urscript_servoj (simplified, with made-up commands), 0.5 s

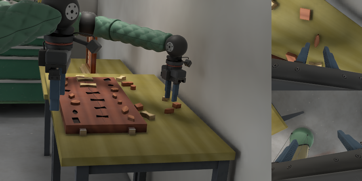R joints 97 89 -77 132 -77 104 -135, 493 -465 233, 0 0 -100, 0 -100 0, 110. L joints 84 42 -86 89 85 -89 74, 870 233 37, -1 0 -100, 46 -89 0, 38. Torso joints 627. Base. Camera 605 -1499 568, 7 96 -28, 100 -5 8
right: servoj([1.6853, 1.5451, -1.3486, 2.3111, -1.3446, 1.8091, -2.3480])
right: rq_move(0)
left: servoj([1.4583, 0.7299, -1.5014, 1.5557, 1.4865, -1.5611, 1.2995])
left: rq_move(167)
set_torso([0.627])
set_base([0.000, 0.000, 0.0000])

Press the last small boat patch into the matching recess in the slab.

right: servoj([1.6842, 1.5455, -1.3496, 2.3116, -1.3460, 1.8075, -2.3483])
left: servoj([1.4187, 0.7246, -1.5117, 1.5446, 1.4575, -1.5233, 1.2945])
set_torso([0.628])
set_base([0.000, 0.000, -0.0002])
